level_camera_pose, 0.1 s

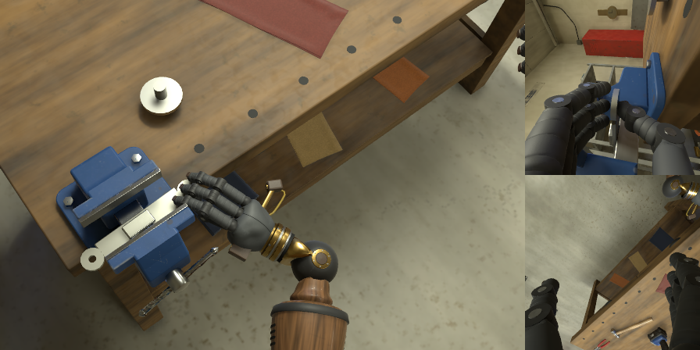R 391 578 409, 0 100 0, -99 0 13, 126, tips 0 -75 145, 23 74 147, 0 74 147, -23 74 147. L -86 953 387, -88 -19 44, -19 98 4, 5, tips 0 13 143, 23 -11 147, 0 -10 147, -23 -9 147. Camera 1020, 3 91 40, 100 -3 0
R598645352500600500401500513126t500500500i500500500m500500500r500500500 L479738347412481544481598504005t500500500i500500500m500500500r500500500

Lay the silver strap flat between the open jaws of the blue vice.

L478739347412481544481598503000t500474485i500523488m500520490r500519491
